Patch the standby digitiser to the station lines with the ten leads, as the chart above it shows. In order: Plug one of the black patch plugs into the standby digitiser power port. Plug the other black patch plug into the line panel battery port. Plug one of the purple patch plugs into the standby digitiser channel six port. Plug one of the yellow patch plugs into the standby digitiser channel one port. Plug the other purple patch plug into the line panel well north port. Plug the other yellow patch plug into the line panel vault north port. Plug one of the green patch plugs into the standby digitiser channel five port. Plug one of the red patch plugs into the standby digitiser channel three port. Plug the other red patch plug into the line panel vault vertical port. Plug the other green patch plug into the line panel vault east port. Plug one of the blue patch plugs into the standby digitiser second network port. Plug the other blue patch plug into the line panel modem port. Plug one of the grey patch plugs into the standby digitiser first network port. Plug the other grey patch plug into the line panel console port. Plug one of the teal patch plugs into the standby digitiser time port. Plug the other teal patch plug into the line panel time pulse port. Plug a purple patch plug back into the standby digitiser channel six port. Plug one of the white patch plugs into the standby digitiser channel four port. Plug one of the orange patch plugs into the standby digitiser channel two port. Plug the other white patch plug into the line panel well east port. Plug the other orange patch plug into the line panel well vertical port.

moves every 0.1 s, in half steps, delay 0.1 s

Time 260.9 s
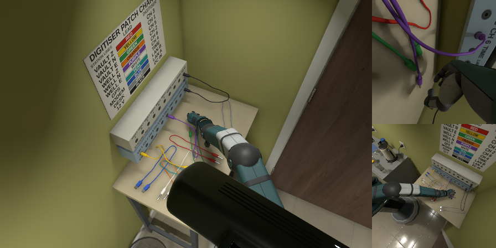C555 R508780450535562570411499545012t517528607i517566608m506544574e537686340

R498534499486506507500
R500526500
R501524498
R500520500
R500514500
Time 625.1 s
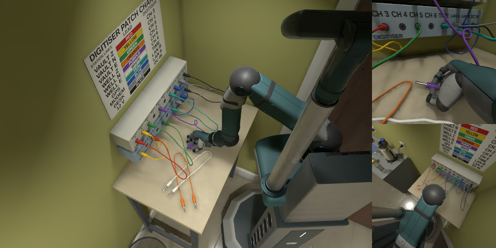C555 R494791412441576473459500591002t517533607i520556609m507545564e542665400

hold
hold
hold
hold
hold
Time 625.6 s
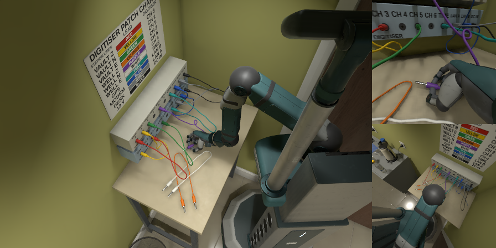C555 R494791412441576473459500591002t517533607i520556609m507545564e542665399

hold
hold
hold
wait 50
Rt502507496i501488494m500500502
Rt502513493i502483490
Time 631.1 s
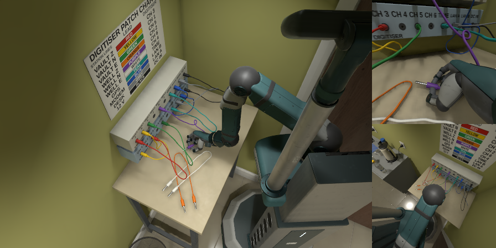C555 R494791412440576473459500591002t517533607i520556609m507545564e542665399

Rt503516490i503480487m500500501
Rm500500499
Rt503517490m500501498
hold
hold
